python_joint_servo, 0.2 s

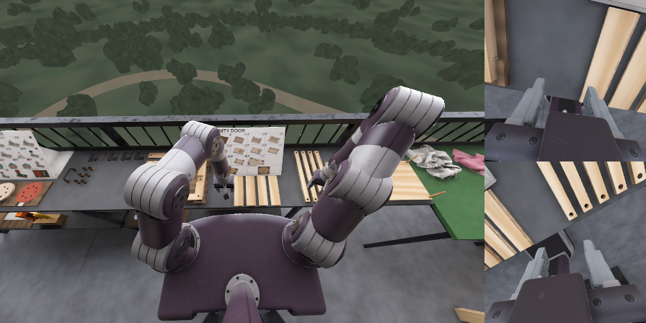R joints 35 40 3 132 4 5 -20, 303 -360 195, 1 0 -100, -33 -94 0, 53. L joints -21 31 56 85 -10 7 31, 351 79 89, 1 2 -100, -1 -100 -2, 60. Torso joints 826. Base. Camera 12 -4 908, 53 -1 -85, -3 -100 0
right.servo_j([0.618, 0.693, 0.050, 2.307, 0.074, 0.084, -0.353])
right.gripper.move(0.053)
left.servo_j([-0.374, 0.549, 0.981, 1.490, -0.167, 0.125, 0.535])
left.gripper.move(0.060)
torso.move(0.826)
base.move(0.000, 0.000, 0.000)

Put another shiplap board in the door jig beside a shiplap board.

right.servo_j([0.617, 0.693, 0.050, 2.306, 0.078, 0.085, -0.356])
left.servo_j([-0.522, 0.595, 0.927, 1.483, -0.007, 0.142, 0.524])
